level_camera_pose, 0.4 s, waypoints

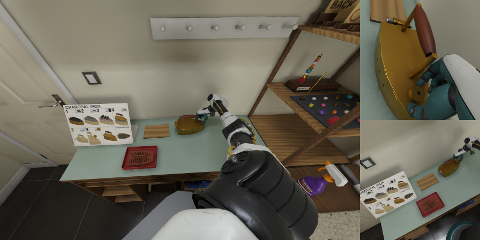R 156 672 637, -3 100 -6, -87 0 49, 19, tips 15 23 124, 15 70 125, 6 43 74, -10 40 66, -22 39 60. Base. Camera 761, 0 72 70, 100 0 0
R539668409497600494413500549019t500500500i500500500m500500500r500500500l500500500 B500500500

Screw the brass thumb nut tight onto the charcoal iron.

R539668409497600494413500549000t500511498i501490498r500500499l500500499
